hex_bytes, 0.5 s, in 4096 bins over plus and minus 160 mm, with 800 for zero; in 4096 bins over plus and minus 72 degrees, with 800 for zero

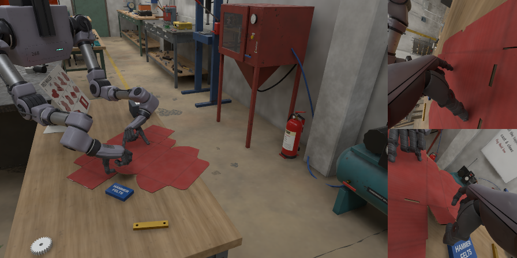R -276 623 871, 26 97 0, 85 -22 48, 29, tips 15 16 108, 24 75 110, 5 43 74, -11 40 66, -27 38 59. L -269 651 1104, 21 86 -46, 87 6 49, 74, tips 16 14 122, 26 -106 124, 5 -44 74, -11 -40 67, -27 -38 59. Base. Camera 1447, 1 45 89, 100 -1 0

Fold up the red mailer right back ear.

7766F38407A9833822B967EF7F58008008008008008008008008008008008008008008008008008008006538057F4803800800800800800800800800800800800800800800800
